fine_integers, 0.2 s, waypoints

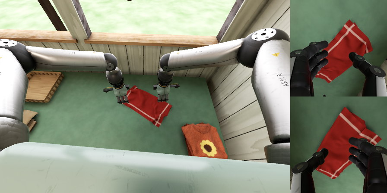R 553 -70 159, 11 -2 -99, -98 -18 -11, 46, tips 0 -32 145, 23 31 147, 0 31 147, -23 30 147. L 520 180 162, 11 -2 -99, 98 18 11, 46, tips 0 32 145, 23 -31 147, 0 -31 147, -23 -31 147. Base. Head 5 57. Camera 126 6 802, 54 4 -84, 8 -100 0
55292,-6952,15886,-23692,19701,-1530,4564,0,-3245,14505,2303,3057,14681,0,3089,14651,-2303,3042,14683,51966,18019,16191,19519,23279,854,4597,0,3225,14460,2303,-3094,14679,0,-3142,14682,-2303,-3121,14664,0,0,0,790,9999

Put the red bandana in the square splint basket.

58411,-5379,15656,-25788,17102,-1117,4610,0,-3290,14512,2303,3078,14679,0,3070,14648,-2303,3062,14682,50819,15233,15977,17032,25485,596,4560,0,3326,14489,2303,-3087,14685,0,-3133,14689,-2303,-3088,14619,8,-2,2,780,9977
